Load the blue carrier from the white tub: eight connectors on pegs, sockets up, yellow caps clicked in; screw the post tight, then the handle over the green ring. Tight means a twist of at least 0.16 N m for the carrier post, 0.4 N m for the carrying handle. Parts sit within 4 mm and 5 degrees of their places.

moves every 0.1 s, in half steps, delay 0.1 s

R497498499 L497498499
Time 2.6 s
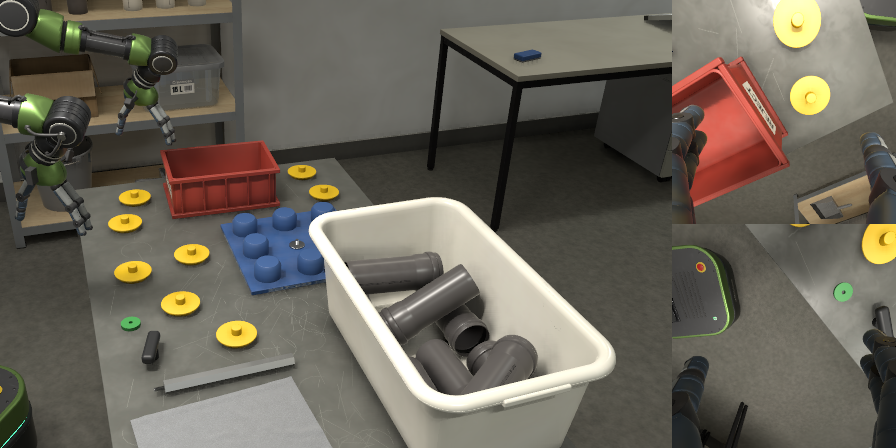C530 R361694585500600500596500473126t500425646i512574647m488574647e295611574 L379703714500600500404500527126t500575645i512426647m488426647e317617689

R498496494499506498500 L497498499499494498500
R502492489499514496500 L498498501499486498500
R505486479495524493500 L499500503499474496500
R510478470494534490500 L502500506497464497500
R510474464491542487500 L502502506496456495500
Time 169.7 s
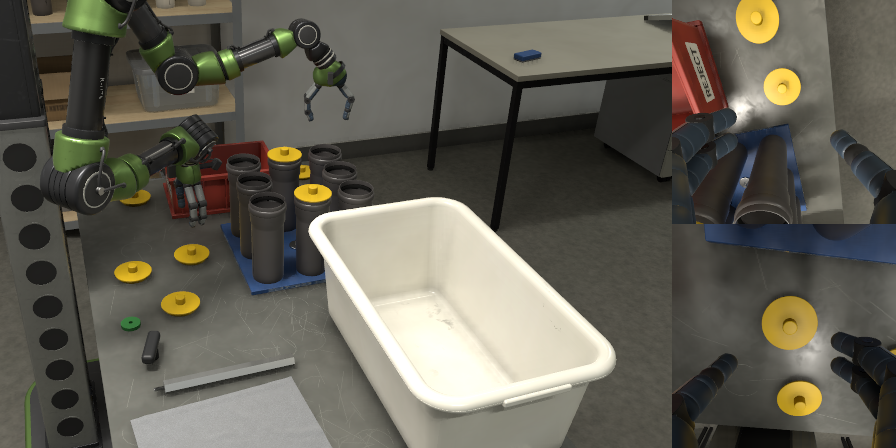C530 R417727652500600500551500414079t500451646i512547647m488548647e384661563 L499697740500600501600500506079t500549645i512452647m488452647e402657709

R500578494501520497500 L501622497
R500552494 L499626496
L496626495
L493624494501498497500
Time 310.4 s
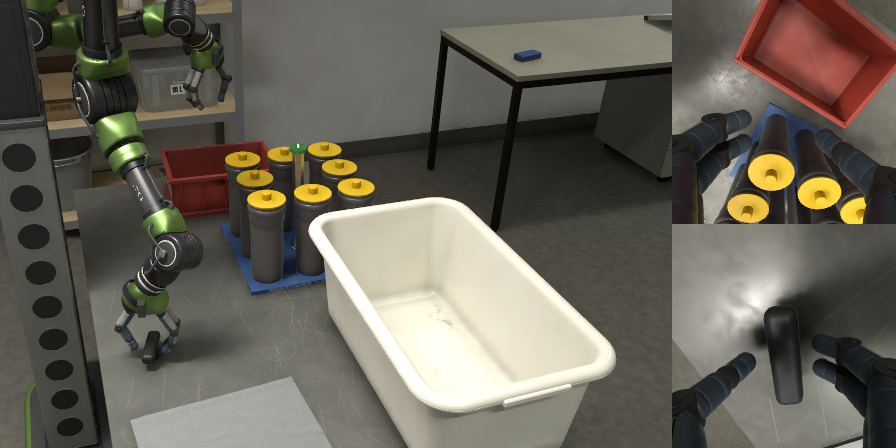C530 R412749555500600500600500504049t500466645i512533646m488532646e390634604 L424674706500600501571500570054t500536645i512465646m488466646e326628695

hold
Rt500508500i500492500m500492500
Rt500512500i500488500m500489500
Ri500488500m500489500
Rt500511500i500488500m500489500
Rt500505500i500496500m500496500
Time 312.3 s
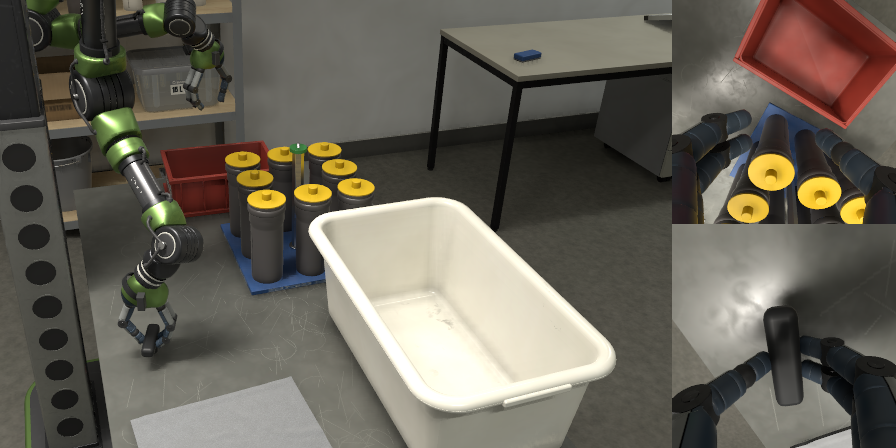C530 R412742555500600500600500504020t500483644i512519646m488520646e386632607 L424674706500600501571500570054t500536645i512465646m488466646e326628695

hold
hold
hold
hold
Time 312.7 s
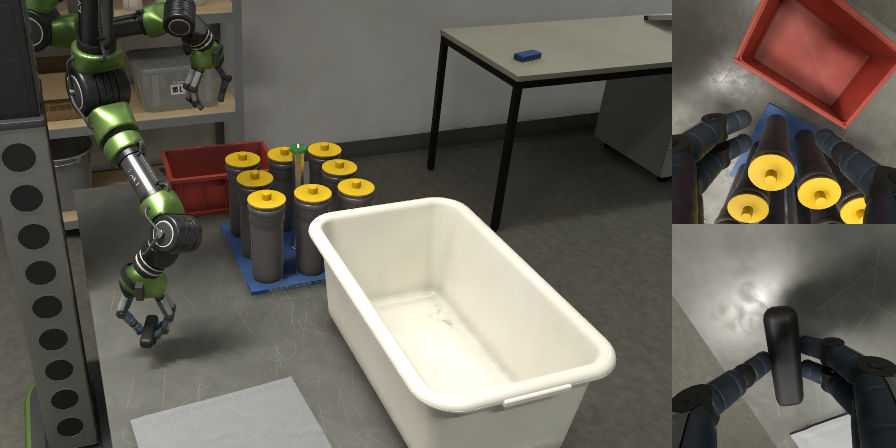C530 R412739555500600500600500504020t500483644i512519646m488520646e385632609 L424674707500600501571500570054t500536645i512465646m488466646e326628695

hold
hold
R511494502502492499500
R524488506506482500500
R543480511510470498500
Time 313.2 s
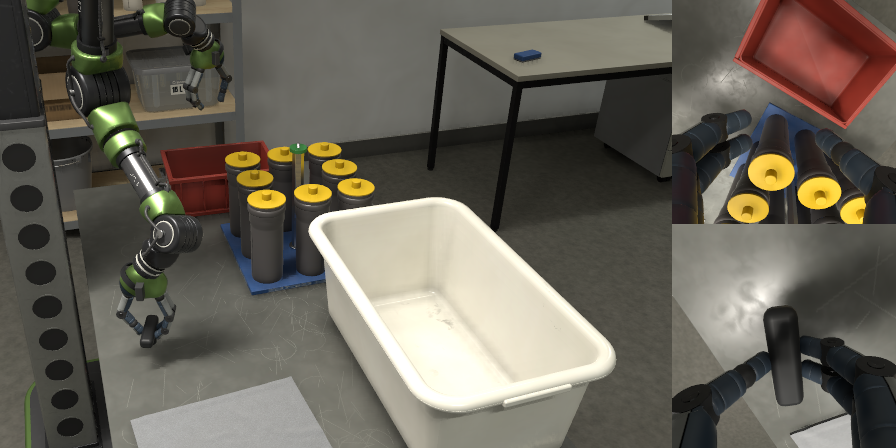C530 R413738556500600501600500505020t500483644i512519646m488520646e385632609 L424674706500600501571500570054t500536645i512465646m488466646e326628695

R555476515515462499500
R564472521517456500500
R567470524517452500500
R566468528517452500500
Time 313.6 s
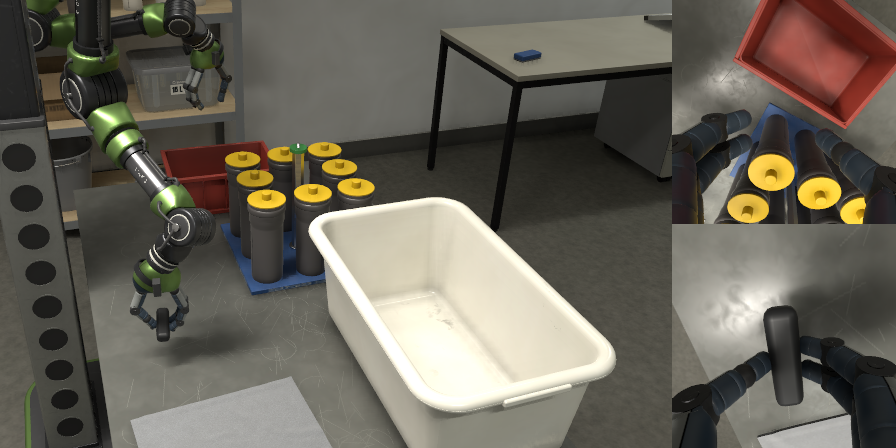C530 R421735558499600508597499526020t500483644i512519646m488520646e383632604 L424674706500600501571500570054t500536645i512465646m488466646e326628695

R565466531516450498500
R562464534517450500500t500521491
R561462536517450500500
R560462539517452500500
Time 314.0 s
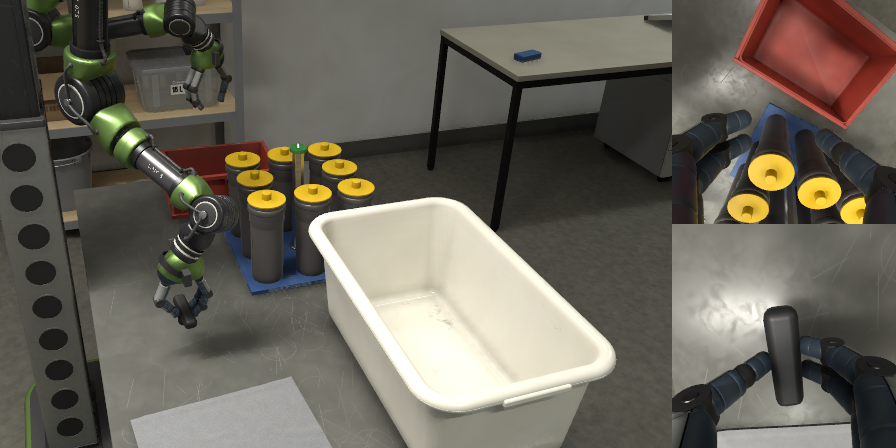C530 R431730563496599515588496548020t500483644i512519646m488519646e383633601 L424674706500600501571500570054t500536645i512465646m488466646e326628695

R560462539516452498500
R561462541516452498500
R561460541516450498500
R560460544515450501500
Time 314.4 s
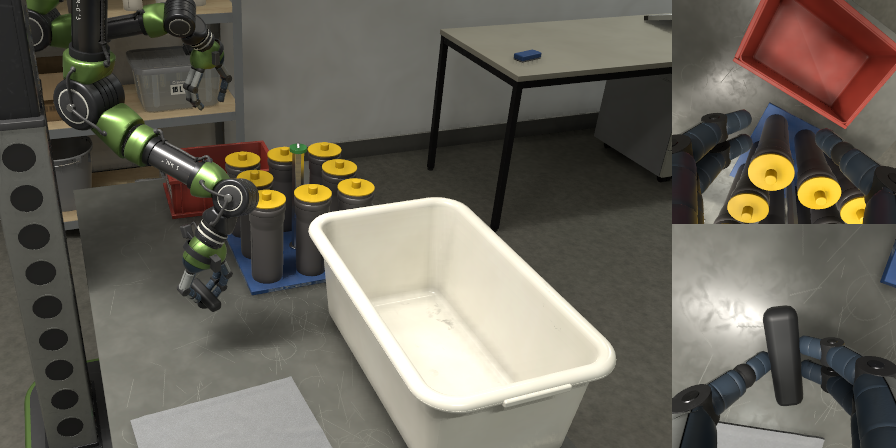C530 R440724569491597522572491569020t500482644i512519646m488519646e384633597 L424674706500600501571500570054t500536645i512465646m488466646e326628695

R558460544515450501500
R560458545515452501500
R558458546515452501500
R557456547515450501500
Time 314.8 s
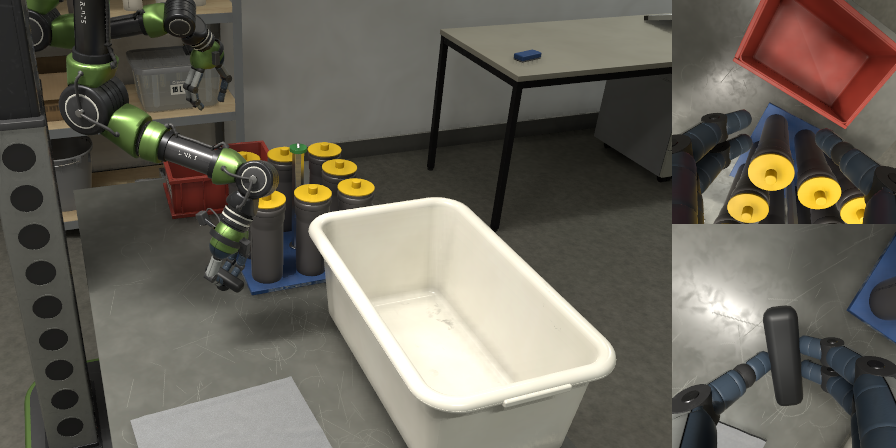C530 R450718576484595526550485585020t500482644i512519646m488519646e388634594 L424674706500600501571500570054t500536645i512465646m488466646e326628695

R557456549515450501500
R555454549515450501500
R554454552513450501500
R551454553513450499500
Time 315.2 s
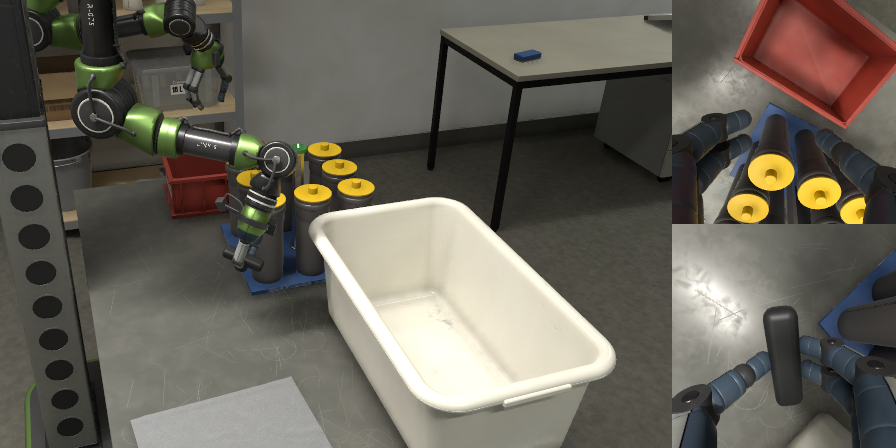C530 R460710585475593528523477595020t500482644i512519646m488519646e395635591 L424674706500600501571500570054t500536645i512465646m488466646e326628695

R549454554513450499500
R547452555512450498500
R544454554510452498500
R530466540507466497500
